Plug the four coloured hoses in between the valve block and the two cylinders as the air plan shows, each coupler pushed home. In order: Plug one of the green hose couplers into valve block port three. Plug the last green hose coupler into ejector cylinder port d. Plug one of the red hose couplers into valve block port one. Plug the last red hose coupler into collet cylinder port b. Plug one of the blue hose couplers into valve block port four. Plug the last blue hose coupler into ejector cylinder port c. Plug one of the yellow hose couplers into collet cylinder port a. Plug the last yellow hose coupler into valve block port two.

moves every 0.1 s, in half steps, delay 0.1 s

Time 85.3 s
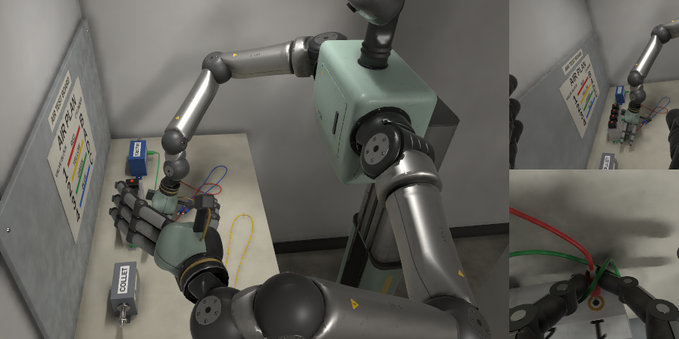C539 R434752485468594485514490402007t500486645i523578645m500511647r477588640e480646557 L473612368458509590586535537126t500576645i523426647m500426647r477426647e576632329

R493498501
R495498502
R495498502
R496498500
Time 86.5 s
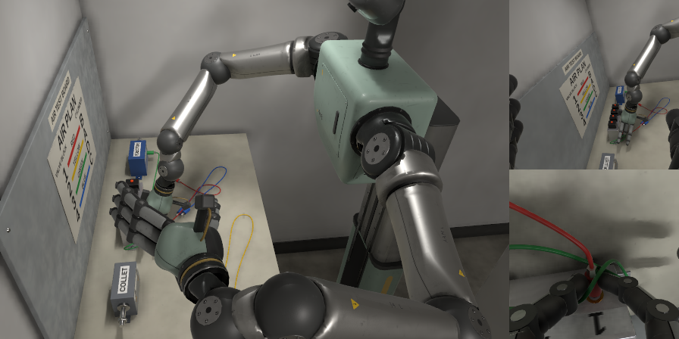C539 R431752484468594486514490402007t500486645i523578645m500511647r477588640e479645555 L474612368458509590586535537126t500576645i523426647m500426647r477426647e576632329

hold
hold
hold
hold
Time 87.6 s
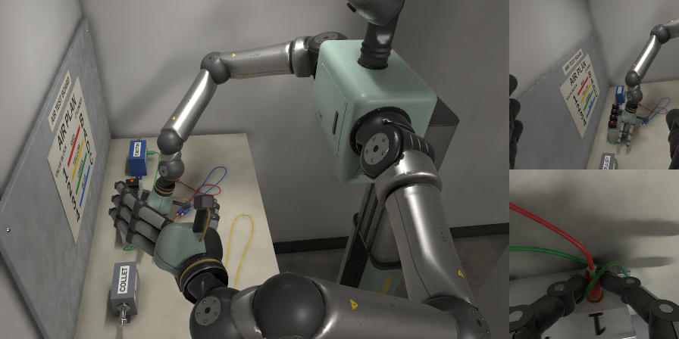C539 R431752484468594485514489402014t500483645i523597634m500515646r477595636e479645555 L473612368458509590586535537126t500576645i523426647m500426647r477426647e576632329

R517506507t500498500m500502500
R512508506
hold
Rt500503499m500497499
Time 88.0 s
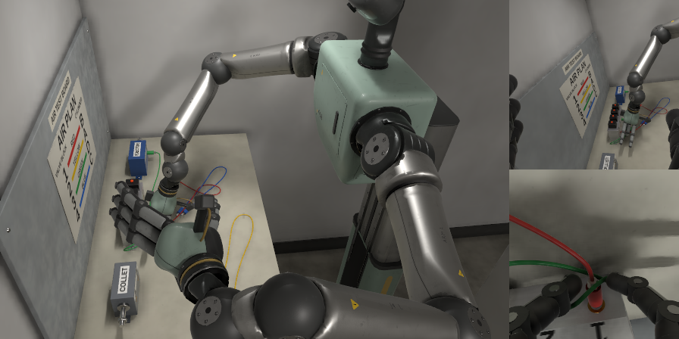C539 R434754485468594485514489402021t500480645i523602629m500518646r477603629e480646556 L474612368458509590586535537126t500576645i523426647m500426647r477426647e576632329

Rt500501500m500500501
hold
hold
hold
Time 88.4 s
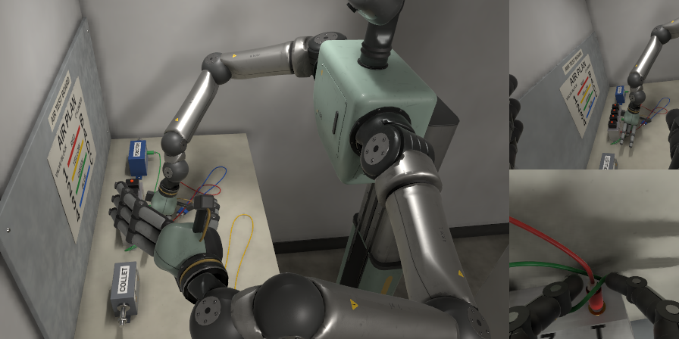C539 R434754485468594485514490402020t500481645i523602629m500518647r477603629e480646556 L474612368458509590586535537126t500576645i523426647m500426647r477426647e576632329

R503498504
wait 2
Rm500499499
hold
R501498503t500502500m500497499
R498498504t500505500m500495500
hold
R498498504t500505500m500495500
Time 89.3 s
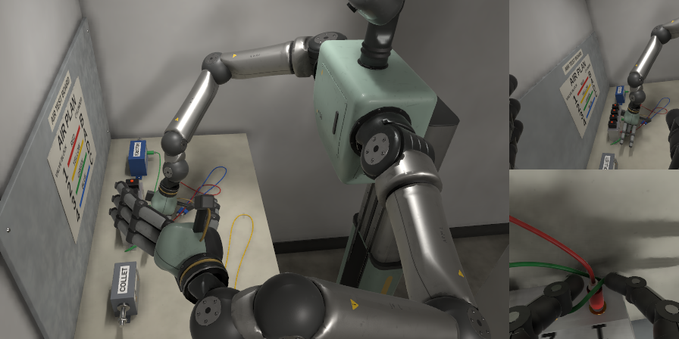C539 R434754485468594486514490402015t500483645i523602629m500516647r477603629e480646557 L474612368458509590586535537126t500576645i523426647m500426647r477426647e576632329

Rt500505500m500495500
R496496503t500505500m500494500
R493496501t500499500m500493499
R491496500t500502499m500495498
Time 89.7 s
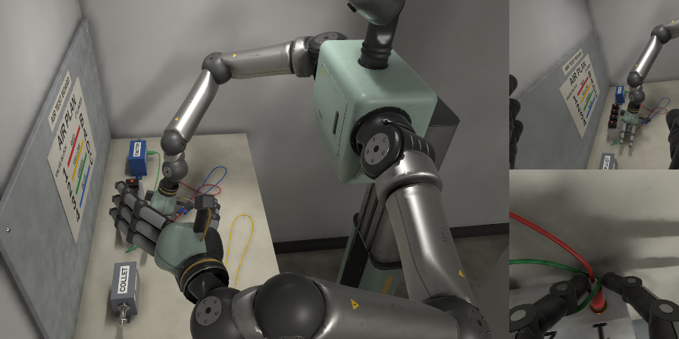C539 R433753485468594485514490402011t500487646i523602629m500515648r477603629e480646556 L474612368458509590586535537126t500576645i523426647m500426647r477426647e576632329

R488494501t500514494i500497503m500478489r500498502
R486494502t500525487i500494505m500464478r500495504
R482494500499500502500t500530483i500494505m500457471r500492507
R479494498i500494505
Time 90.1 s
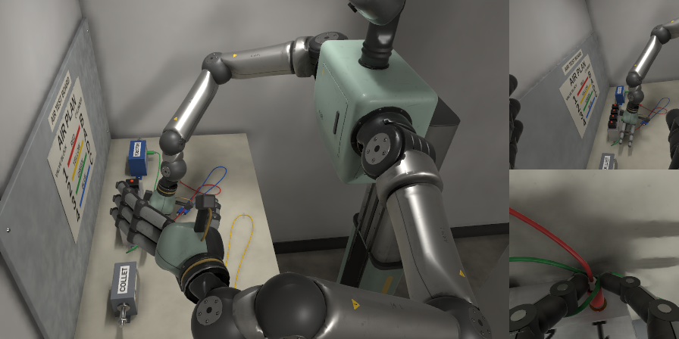C539 R433753485469594486515490402006t500488645i523599633m500512646r477599632e480646556 L474612368458509590586535537126t500576645i523426647m500426647r477426647e576632329

R476492499i500494505m500461473r500494505
R471486499i500493505r500494505
R470484498r500495504
hold
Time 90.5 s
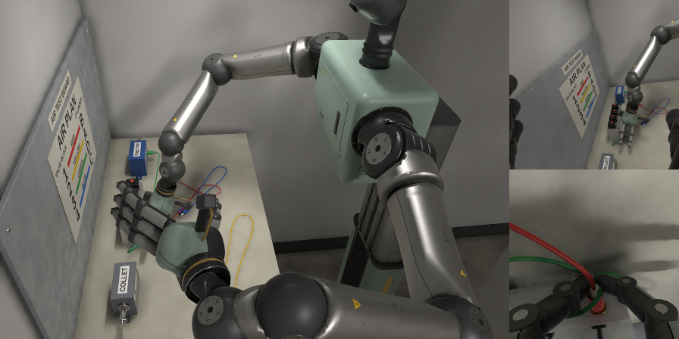C539 R433754485470594486515490402001t500490644i523590639m500508645r477591639e480647555 L474612368458509590586535537126t500576645i523426647m500426647r477426647e576632329

Ri500496503r500498501
Ri500495503r500499501
Ri500497502
R473484500t500525485i500500499m500464475r500503498
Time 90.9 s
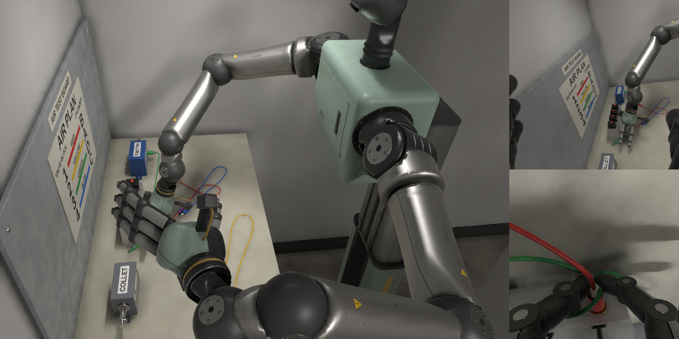C539 R433754485470594486515490402001t500490644i523586642m500508645r477588641e480647554 L474612368458509590586535537126t500576645i523426647m500426647r477426647e576631329

R484484501t500516491i500506496m500474485r500505496
R496484503t500501498i500513491m500495497r500509493
Rt500490501i500515489m500509501
R495486502t500489501i500509493m500511501r500510492
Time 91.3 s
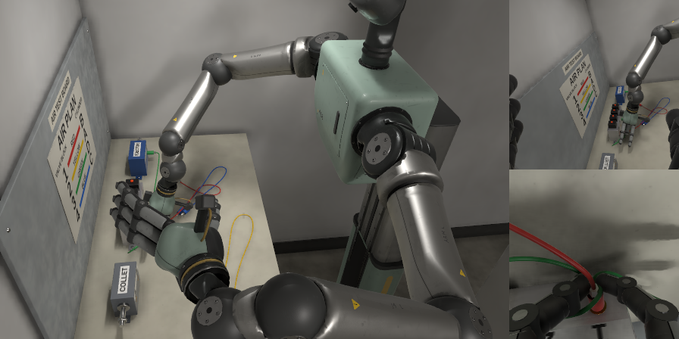C539 R433754485469594486515490402005t500488644i523595636m500511646r477594636e480646556 L473613368458509590586535537126t500576645i523426647m500426647r477426647e576632329

R496484503t500490501i500505495m500510501r500507494
R504490502t500492500m500505500
R504494502t500495500i500503498m500501500
Ri500502498m500499500
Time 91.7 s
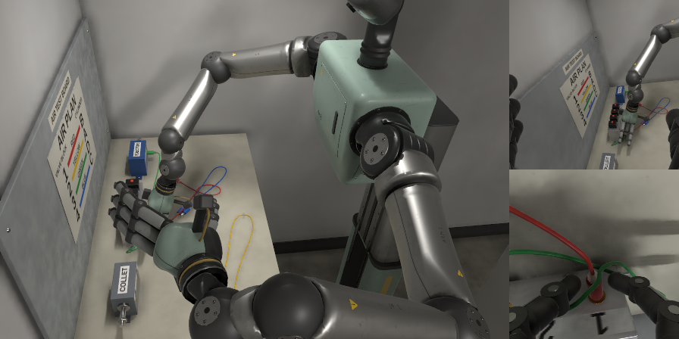C539 R432751485468594485514489402026t500477645i523599632m500521647r477602630e480645557 L473612368458509590586535537126t500576645i523426647m500426647r477426647e576632329

Ri500503497
Rm500499500
Rt500502500
Rt500503500
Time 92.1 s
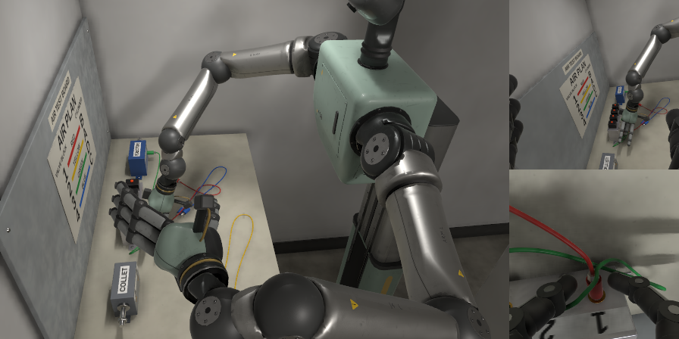C539 R432751485468594485514489402027t500476645i523602629m500520647r477602629e480646557 L473612368458509590586535537126t500576645i523426647m500426647r477426647e576632329

Rt500503500
hold
R504500505
R510506507t500501500
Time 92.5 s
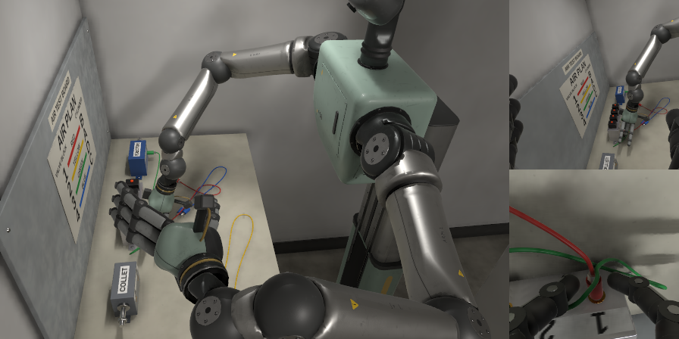C539 R432751485468594485514489402024t500478645i523602629m500520647r477602629e480646557 L474612368458509590586535537126t500576645i523426647m500426647r477426647e576632329

R512508508
hold
hold
hold
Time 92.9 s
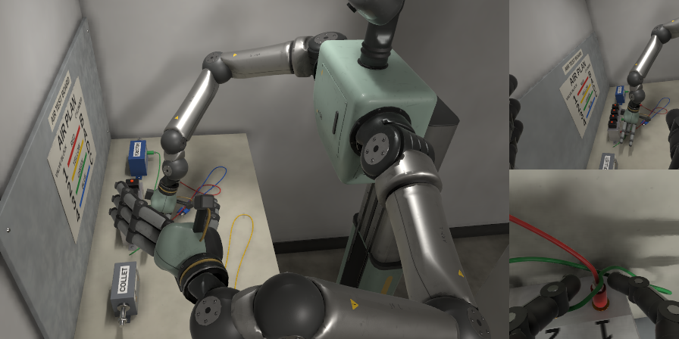C539 R433753486468594485514489402023t500479645i523602629m500520647r477602629e480646558 L474612368458509590586535537126t500576645i523426647m500426647r477426647e576632329

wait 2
Rt500502500m500498500
Rt500505500m500495500
Rm500495500
Rt500505500m500495500
Rt500505500m500495500
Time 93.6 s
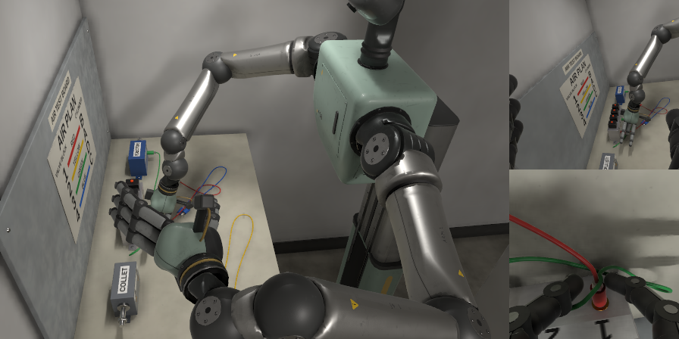C539 R433753486468594485514489402015t500483645i523602629m500515647r477602629e480646558 L473612368458509590586535537126t500576645i523426647m500426647r477426647e576632329

Rt500505500m500495500
Rt500505500m500494499
R501498503t500505500m500499499
Rt500505500m500499499
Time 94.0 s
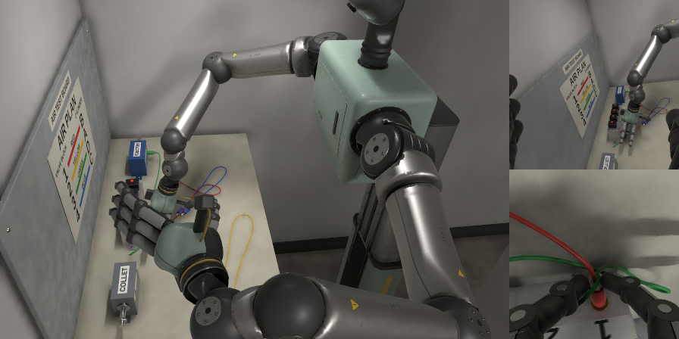C539 R433753486468594485514489402008t500488645i523602629m500513647r477602629e480646558 L474612368458509590586535537126t500576645i523426647m500426647r477426647e576632329

R498496499t500506497i500499501m500487495r500499501
R494494495t500516492i500495504m500471486r500495504
R491494495t500525485i500494505m500459474r500494505
R488494498t500527483i500494505m500459471r500494505
